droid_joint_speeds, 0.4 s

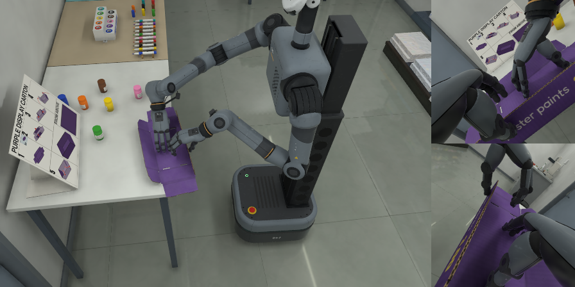R joints 52 22 -49 77 83 -67 -43, 569 65 815, -6 6 -100, -2 100 7, 96, tips 17 -18 118, 29 106 123, 6 108 124, -18 107 121. L joints -8 14 -29 128 -23 -70 38, 503 161 862, 29 3 -96, -95 -11 -30, 52, tips 16 -10 123, 26 -78 125, 6 -79 124, -15 -78 121. Torso joints 615. Base. Camera 453 1104 1989, -6 -65 -76, -100 7 2

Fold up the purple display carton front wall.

[0.00, 0.00, 0.00, 0.01, 0.00, 0.00, 0.01, 0.03, 0.000, 0.000, 0.000, 0.000, 0.000, 0.000, 0.000, -0.004, 0.000, 0.000, 0.000, 0.000, -0.10, 0.01, -0.04, 0.08, -0.11, 0.06, 0.02, 0.61, 0.001, -0.009, -0.001, 0.000, 0.000, 0.000, 0.000, 0.000, 0.000, 0.000, 0.000, 0.000, 0.000, 0.000, 0.000, 0.000]
